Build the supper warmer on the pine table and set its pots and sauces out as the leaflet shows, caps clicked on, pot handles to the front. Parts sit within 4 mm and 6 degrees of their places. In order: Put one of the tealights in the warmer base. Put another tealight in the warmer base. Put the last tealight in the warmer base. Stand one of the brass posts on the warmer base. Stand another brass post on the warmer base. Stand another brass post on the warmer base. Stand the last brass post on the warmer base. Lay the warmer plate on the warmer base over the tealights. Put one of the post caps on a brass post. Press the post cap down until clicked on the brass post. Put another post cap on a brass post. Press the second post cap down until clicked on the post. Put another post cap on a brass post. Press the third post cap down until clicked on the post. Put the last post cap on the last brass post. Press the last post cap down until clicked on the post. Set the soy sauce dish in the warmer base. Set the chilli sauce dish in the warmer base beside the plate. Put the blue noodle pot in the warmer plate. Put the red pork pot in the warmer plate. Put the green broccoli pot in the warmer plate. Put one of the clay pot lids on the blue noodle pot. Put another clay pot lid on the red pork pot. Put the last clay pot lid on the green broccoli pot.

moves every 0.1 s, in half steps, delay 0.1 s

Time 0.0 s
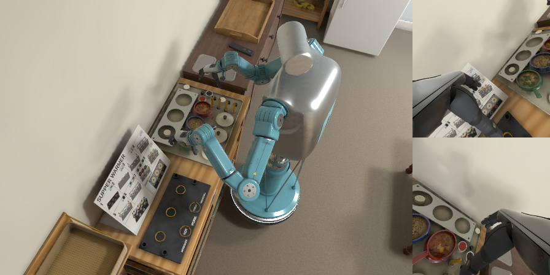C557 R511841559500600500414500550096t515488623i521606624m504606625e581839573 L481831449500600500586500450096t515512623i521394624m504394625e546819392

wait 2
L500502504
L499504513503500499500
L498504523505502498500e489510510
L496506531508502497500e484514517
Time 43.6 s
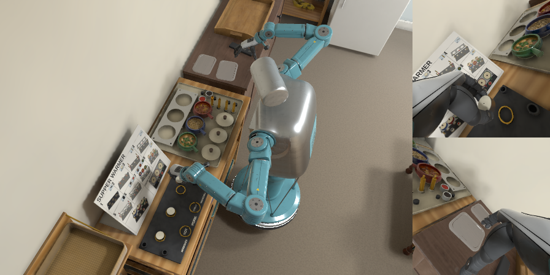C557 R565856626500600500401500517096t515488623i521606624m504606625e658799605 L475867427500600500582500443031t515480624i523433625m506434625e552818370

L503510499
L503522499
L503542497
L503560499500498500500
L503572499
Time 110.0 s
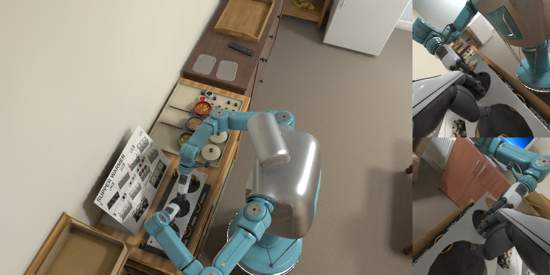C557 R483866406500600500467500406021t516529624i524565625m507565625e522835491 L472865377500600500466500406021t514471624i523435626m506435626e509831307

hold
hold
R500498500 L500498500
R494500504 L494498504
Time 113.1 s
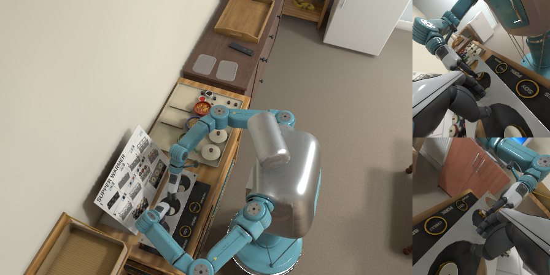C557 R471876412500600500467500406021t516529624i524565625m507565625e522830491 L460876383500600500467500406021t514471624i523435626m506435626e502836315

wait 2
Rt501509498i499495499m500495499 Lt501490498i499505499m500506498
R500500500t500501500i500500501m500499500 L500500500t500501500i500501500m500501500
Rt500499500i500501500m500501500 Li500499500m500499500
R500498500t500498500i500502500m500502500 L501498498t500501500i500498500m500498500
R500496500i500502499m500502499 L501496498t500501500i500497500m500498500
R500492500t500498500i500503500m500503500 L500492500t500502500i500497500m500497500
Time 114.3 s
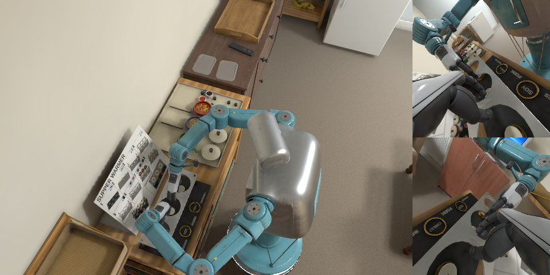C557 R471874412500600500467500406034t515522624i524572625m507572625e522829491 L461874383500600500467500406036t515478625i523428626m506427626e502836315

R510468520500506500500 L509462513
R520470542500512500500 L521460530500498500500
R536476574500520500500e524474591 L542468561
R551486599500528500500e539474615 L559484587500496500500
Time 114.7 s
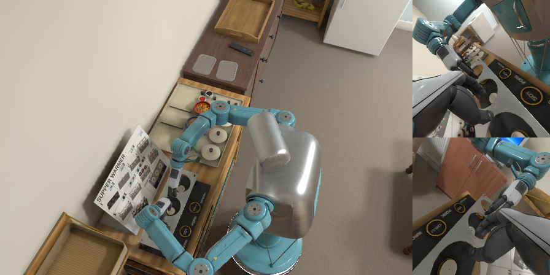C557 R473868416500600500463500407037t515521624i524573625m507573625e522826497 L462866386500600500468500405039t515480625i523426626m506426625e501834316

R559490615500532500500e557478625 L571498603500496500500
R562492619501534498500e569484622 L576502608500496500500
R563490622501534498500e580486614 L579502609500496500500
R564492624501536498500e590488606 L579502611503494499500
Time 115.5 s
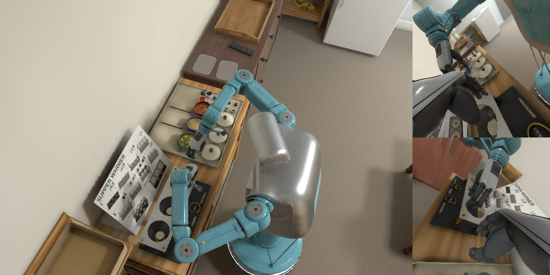C557 R497863464499600500425499434037t515521624i524573625m507573625e554819542 L492865429500600500473500404039t515480625i523426626m506426625e487836338

R562490623501536498500e632502552 L579504611503494499500
R562490623501534498500e640506540 L577502610503494499500
R562490623501534498500e640508525 L577502610500494500500
R564490624501534498500 L577502610
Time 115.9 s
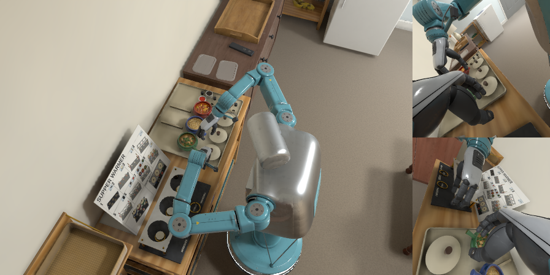C557 R510861490499600500411499455037t515521624i524573625m507573625e581820554 L508866452500600500477500403039t515480625i523426626m506426625e481835362

R565490622501536498500 L578504609502496501500
R568490620501536498500 L574504607502494501500
R575488614501534498500 L566502595502494501500
R585490607501534498500 L555502581e532480583
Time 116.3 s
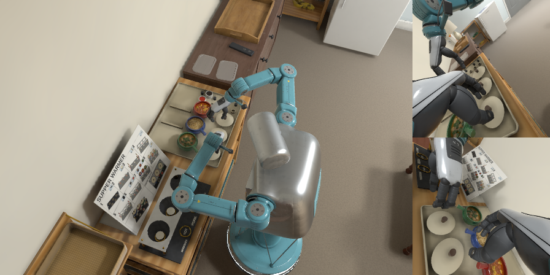C557 R522859512500600500403499476037t515521624i524573625m507573625e610822555 L522866472500600499480499402039t515480625i523426626m506426625e485834390

R594490596501534498500 L538502557503498499500e523466555
R600490588500534500500e611526441 L523500537e515464534
R594490572502530501500e594528440 L509500518500498500500e507478514
R583494558501524498500 L503500508500498500500
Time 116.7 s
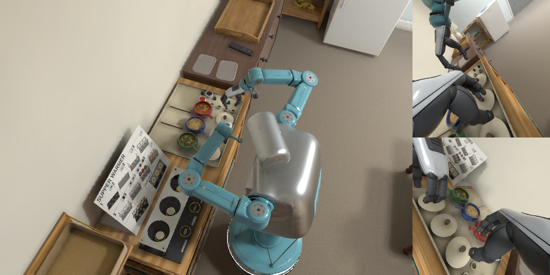C557 R542856536499600499400499503037t515521624i524573625m507573625e636826545 L533867488500600500482500402039t515480625i523426626m506426625e490828403

R559496543501518498500
R539498529501512498500
R520498514
hold
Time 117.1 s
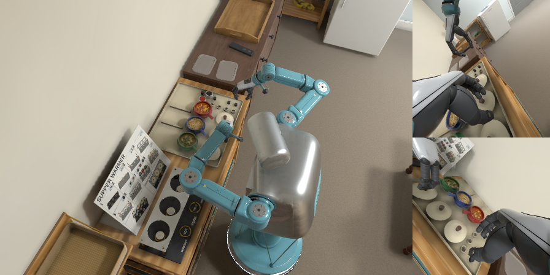C557 R556855546499600500401499517037t515521624i524573625m507573625e648830536 L533867489500600500483500401039t515480625i523426626m506426625e490827404

hold
hold
hold
B500499500
B502493498
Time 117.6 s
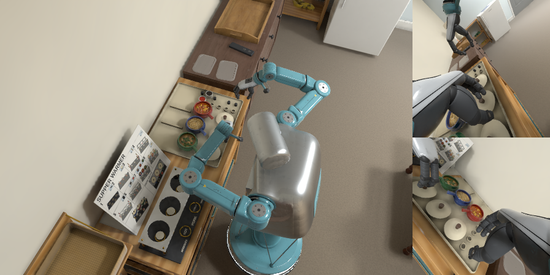C557 R557855547500600500402500517037t515521624i524573625m507573625e648830535 L533867489500600500483500401039t515480625i523426626m506426625e490827404

L500500500 B506483494
B511472489
B515461485
B518452482
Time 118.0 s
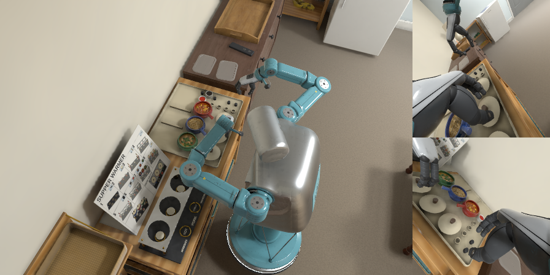C557 R560855557500600500402500520037t515521624i524573625m507573625e650830542 L535866500500600500481500402039t515480625i523426626m506426625e490827413

B520445480
B521442478
B522440478
B521441478
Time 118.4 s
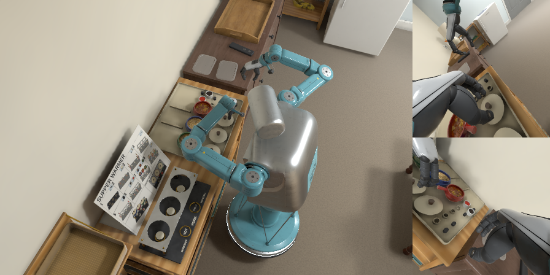C557 R569855585500600500403500526037t515521624i524573625m507573625e658830563 L541867530500600500474500403039t515480625i523426626m506426625e490827444

B520445480
B518451482
B515459485
B511469488
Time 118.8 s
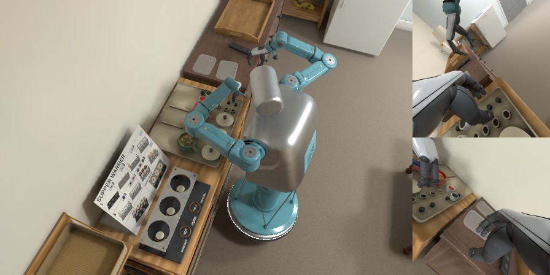C557 R579855612500600500405500531037t515521624i524573625m507573625e667830585 L548867559500600500469500405039t515480625i523426626m506426625e493827477

B507480492
hold
hold
R499498497
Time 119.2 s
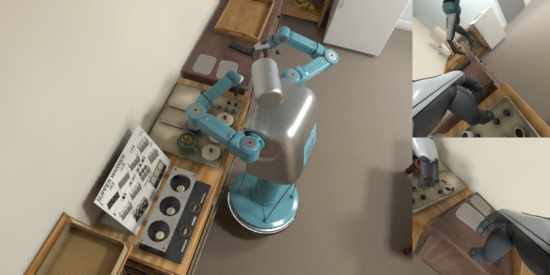C557 R583855620500600500406500533037t515521624i524573625m507573625e671830594 L551867567500600500467500406039t515480625i523426626m506426625e494827491

hold
hold
hold
hold
L503510499t500503500i501497500m500497500
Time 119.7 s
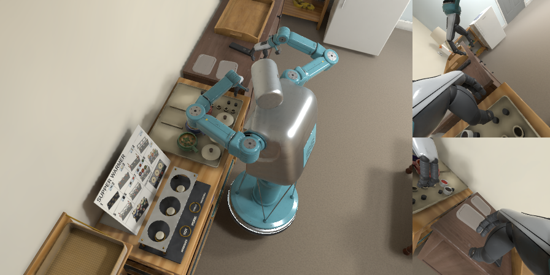C557 R583855620500600500406500533037t515521624i524573625m507573625e671830594 L550866567500600500467500406039t515480625i523426626m506426625e494827490

L504522500e500498500
L504540500e500506500
L503552499
L503562499
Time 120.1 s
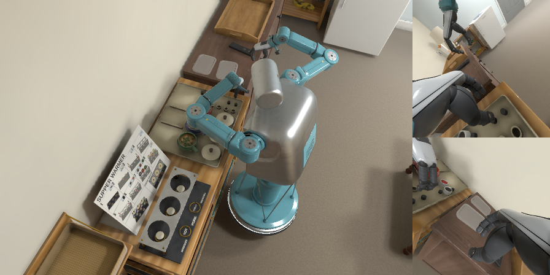C557 R583855620500600500406500533037t515521624i524573625m507573625e671830594 L551871567500600500467500406044t515482625i524424626m506424625e494827490

L500560500
L500548500
L500530500
L500514500
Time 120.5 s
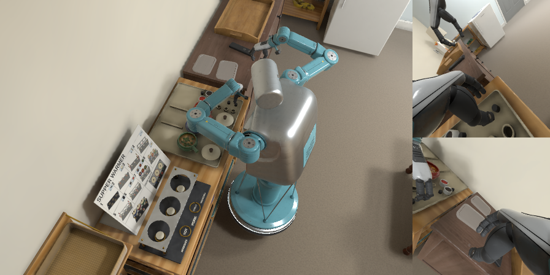C557 R583855620500600500406500533037t515521624i524573625m507573625e671830594 L551883567500600500467500406044t515483625i524423626m506423625e494834490

hold
hold
hold
L501504498t500494500i500507500m500505500
L501510498
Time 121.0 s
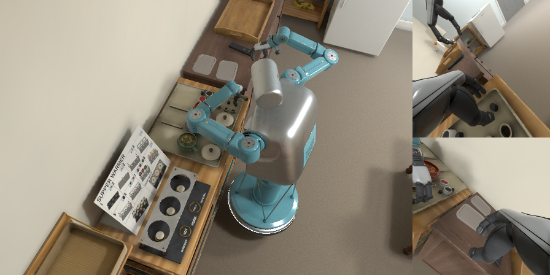C557 R583855620500600500406500533037t515521624i524573625m507573625e671830594 L551884567500600500467500406044t515483625i524423626m506423625e495836489

L500522500t500494500i500507500m500505500
L500530500t500495500i500507500m500505500e504528495
L500532500t500495500i500507500m500505500e505542494
L500530500t500495500i500507500m500505500e505538494
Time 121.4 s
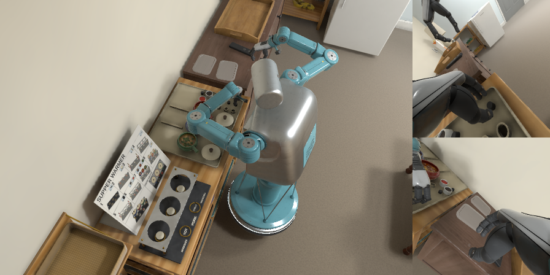C557 R583855620500600500406500533037t515521624i524573625m507573625e671830594 L551889567500600500467500406031t515476625i524432626m506429625e495839489

L500524500t500495500i500507500m500505500
L500516500t500495500i500507500m500505500
Lt500495500i500507500m500505500
L500502500t500495500i500508499m500506500
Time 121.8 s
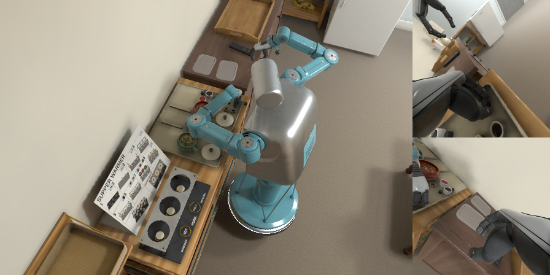C557 R583855620500600500406500533037t515521624i524573625m507573625e671830594 L551893567500600500467500406018t515471625i524440626m506435626e496844488

Lt500499500i499503499m500506500
Lm500506500
Lm500503499
Lt501491498i499505499
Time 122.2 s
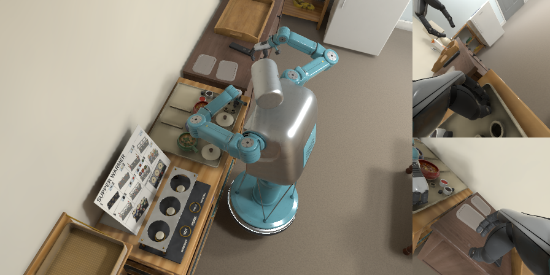C557 R583855620500600500406500533037t515521624i524573625m507573625e671830594 L551894567500600500467500406012t514470625i524444626m506441626e496844488

Lt502486496i499507498m500502498
Lm500503498
Lt501488497i499507498
Lm499505498
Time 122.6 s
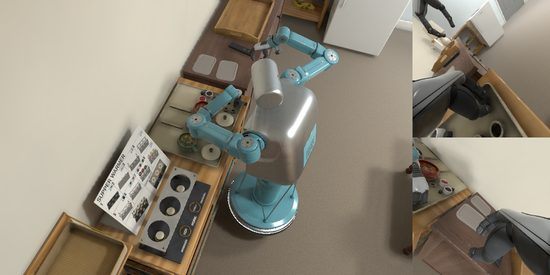C557 R583855620500600500406500533037t515521624i524573625m507573625e671830594 L551894567500600500467500406010t515467624i524444626m507441625e496844488

hold
hold
L500484500
L497464497
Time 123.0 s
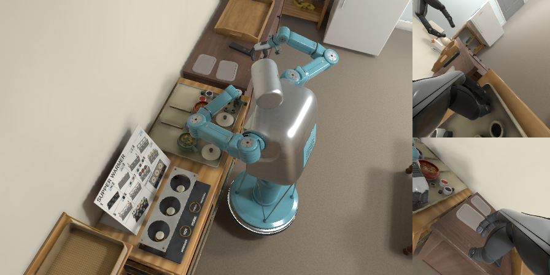C557 R583855620500600500406500533037t515521624i524573625m507573625e671830594 L551894567500600500467500406009t514467625i525445626m506441625e496844488

L484440486500494500500
L467428471500486500500
L442428449500474500500
L421440428500464500500t502488496i498507497e447464425
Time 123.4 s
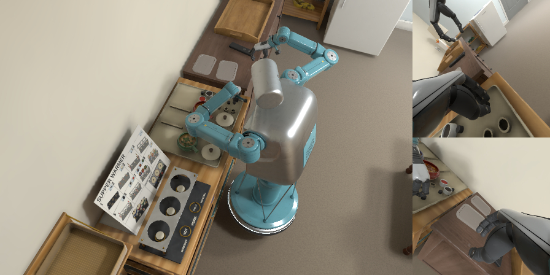C557 R583855620500600500406500533037t515521624i524573625m507573625e671830594 L548883564500600500471500404009t514467625i525445626m506441625e492839486

L405458414500458500500t502487496i498508497m500506497e445472404
L401476410500458500500t502486496m500507497e452482394
L398488406497458501500
L398492406497460501500i497507497
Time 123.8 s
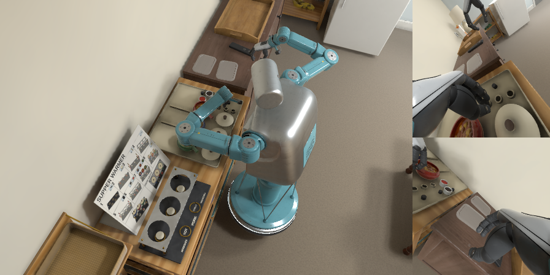C557 R583855620500600500406500533037t515521624i524573625m507573625e671830594 L530873547500600501499501400008t514467624i525446626m506441625e482834467

L397494408498458499500
L397496408498458499500
L396498406498458499500e502490376
L396496406497460501500e512486378
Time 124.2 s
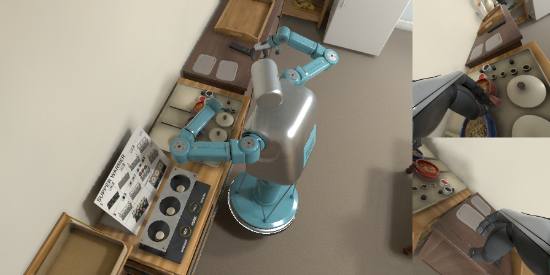C557 R583855620500600500406500533037t515521624i524573625m507573625e671830594 L509872528500600501528501404008t514467625i524446626m506441625e478833441

L398494406499458502500e521486382
L400496405500458500500e532488389
L405496401498458499500e539488392
L412494395497458501500e546488400
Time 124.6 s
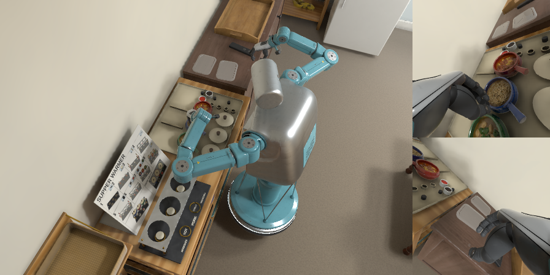C557 R583855620500600500406500533037t515521624i524573625m507573625e671830594 L488871508500600501555501417008t514467625i524446626m506441625e482830416

L421494389499458502500e555486404
L428496383500456500500
L437494378498456499500
L448494375497456501500
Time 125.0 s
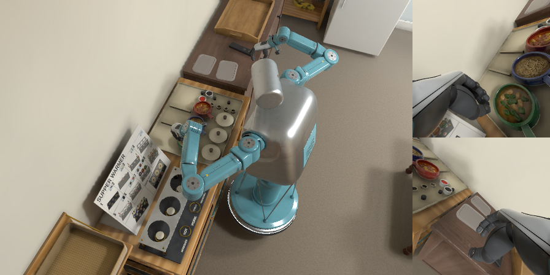C557 R583855620500600500406500533037t515521624i524573625m507573625e671830594 L471870485500600501578500437008t514467625i524446626m506441625e494828395

L457494370499458502500
L462496368500458500500
L466494368500458500500
L469494367498458499500
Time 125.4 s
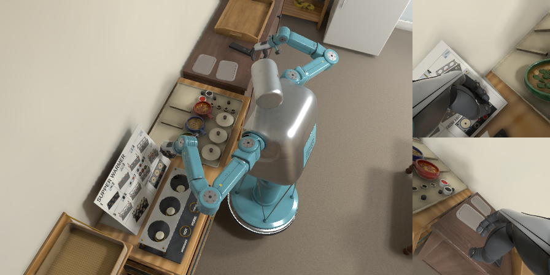C557 R583855620500600500406500533037t515521624i524573625m507573625e671830594 L462868457500600501593500464008t514467625i524446626m506441625e511824379

L467494366498458499500e574490464
L466494368497458501500
L466494368499458502500
L467496366498458499500
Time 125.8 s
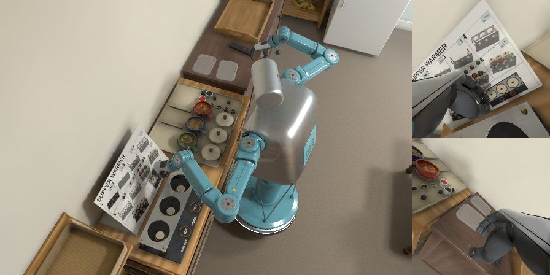C557 R583855620500600500406500533037t515521624i524573625m507573625e671830594 L455867430500600501600500494008t514467625i524446626m506441625e527821371

L467494366498458499500
L466496368500458500500e525500494
L466494368499458502500e515504496
L467494366497458501500e505504498
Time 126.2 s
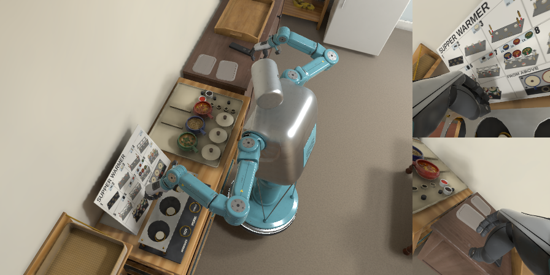C557 R583855620500600500406500533037t515521624i524573625m507573625e671830594 L449866402500600501597499524008t514467625i524446626m506441625e536820369

L466494368497458501500
L467496372500460500500
L470498385500464500500
L475502402497468501500
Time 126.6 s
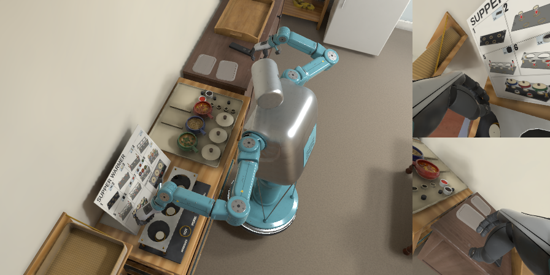C557 R583855620500600500406500533037t515521624i524573625m507573625e671829594 L443865377500600501588499548008t514467625i524446626m506441625e535820369

L483512433497478501500
L489520462497490501500
L494516484497496501500
hold
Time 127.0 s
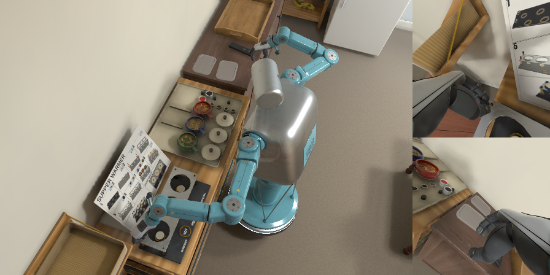C557 R583855620500600500406500533037t515521624i524573625m507573625e671829594 L439867358500600501576499565008t514467625i524446626m506441625e531820370

hold
hold
L497502501
L494502504
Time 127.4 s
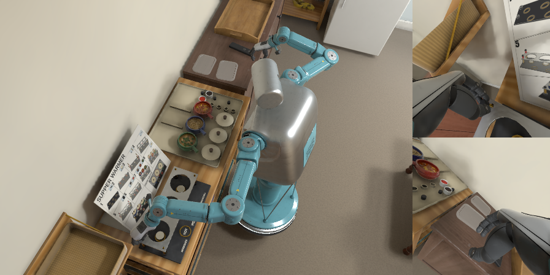C557 R583855620500600500406500533037t515521624i524573625m507573625e671829594 L439868358500600500576500565008t514467625i524446626m506441625e531820370

L493504506
L497508505
L499512502
L500512500
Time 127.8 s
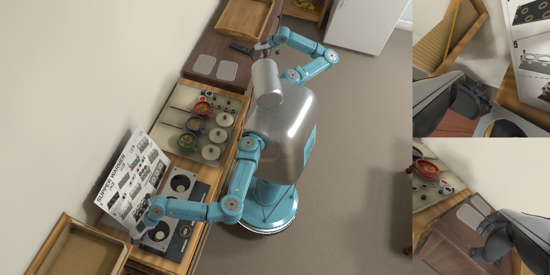C557 R583855620500600500406500533037t515521624i524573625m507573625e671829594 L438869359500600500576500565008t514467625i524446626m506441625e530820371

L500510500
L499510502
L500512500t501486496i499506498m500508497
L500512500
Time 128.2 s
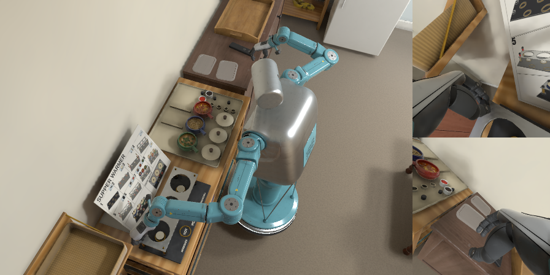C557 R583855620500600500406500533037t515521624i524573625m507573625e671829594 L438871359500600500576500565008t514467624i524446626m506441625e530820370

L500510500
hold
L500500500
hold
